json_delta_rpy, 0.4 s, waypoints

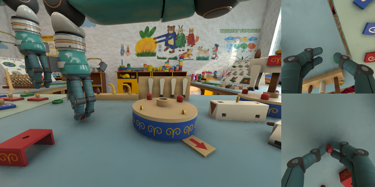R 405 195 26, 0 0 -100, -54 -84 0, 8, tips 0 -13 145, 12 13 146, -12 13 146. L 470 382 92, 1 0 -100, 36 93 0, 23, tips 0 20 146, 12 -19 146, -12 -19 147. Base. Head 6 12. Camera 178 10 127, 97 11 -21, 11 -99 0

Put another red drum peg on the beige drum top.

{"right": {"position": {"x": -6.4, "y": -52.4, "z": 54.1}, "grip": 0.03, "thumb": {"thumb_x": 0.0, "thumb_y": 3.1, "thumb_z": -0.6}, "index": {"index_x": 0.0, "index_y": -1.9, "index_z": -1.0}, "middle": {"middle_x": 0.0, "middle_y": -1.8, "middle_z": -0.5}}, "left": {"position": {"x": -0.2, "y": -0.2, "z": 0.2}, "thumb": {"thumb_x": 0.0, "thumb_y": -0.6, "thumb_z": 0.0}, "index": {"index_x": 0.0, "index_y": 0.4, "index_z": 0.8}, "middle": {"middle_x": 0.0, "middle_y": -0.7, "middle_z": 0.0}}}
